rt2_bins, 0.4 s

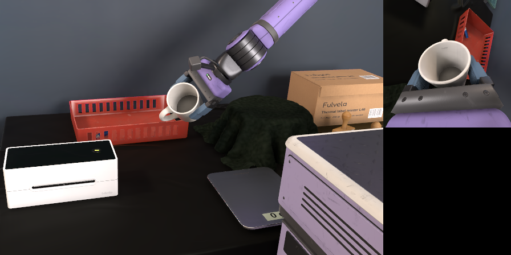R 698 345 148, 27 65 -71, 72 35 60, 77. Camera -238 666 485, 87 -31 -38, -32 -95 6

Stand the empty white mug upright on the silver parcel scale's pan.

0 73 106 117 165 176 136 73
